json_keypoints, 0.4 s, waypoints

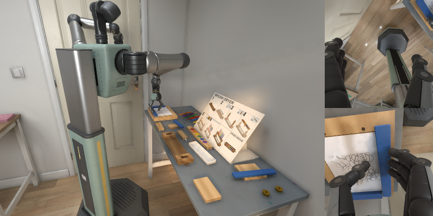R 472 -41 72, 0 0 -100, -79 62 0, 34, tips 0 -27 145, 23 26 147, 0 25 147, -23 25 147. L 398 279 394, 0 0 -100, 0 -100 0, 126, tips 0 76 145, 23 -74 147, 0 -74 147, -23 -74 147. Base. Camera -527 -842 575, 75 55 -36, 60 -80 1
{"right": {"points": [472.8, -41.2, 191.7, 493.9, -57.6, 71.6, 451.0, -24.0, 71.8], "thumb": [0.0, -27.0, 144.7], "index": [23.0, 25.8, 146.9], "middle": [0.0, 25.2, 147.0], "ring": [-23.0, 25.2, 146.9]}, "left": {"points": [398.3, 278.8, 513.7, 398.1, 205.7, 393.8, 398.0, 351.8, 393.7], "thumb": [0.0, 75.7, 144.9], "index": [23.0, -74.1, 146.5], "middle": [0.0, -74.1, 146.5], "ring": [-23.0, -74.1, 146.5]}, "base": [0.0, 0.0, 0.000]}

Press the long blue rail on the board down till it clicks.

{"right": {"points": [502.1, -19.0, 188.7, 523.6, -35.0, 68.7, 480.9, -1.6, 68.8], "thumb": [0.0, -27.0, 144.6], "index": [23.0, 25.9, 146.9], "middle": [0.0, 25.3, 146.9], "ring": [-23.0, 25.9, 146.8]}, "left": {"points": [398.1, 278.3, 513.9, 398.0, 205.2, 393.9, 397.9, 351.3, 393.8]}, "base": [0.0, 0.1, 0.000]}
